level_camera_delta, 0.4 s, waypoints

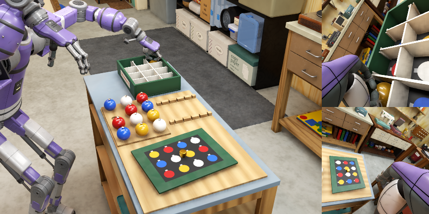R -278 417 905, 0 100 0, 96 0 -29, 96, tips 15 -12 123, 21 106 124, 4 106 125, -13 107 122. L -55 765 1694, 11 97 23, -94 2 35, 1, tips 17 -35 106, 19 -57 108, 6 -45 62, -10 -43 55. Base. Camera 825, -1 53 85, 100 2 0

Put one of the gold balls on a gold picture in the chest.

R500500500 L499499500500503501503t500502500i500497500m500500500r500500500
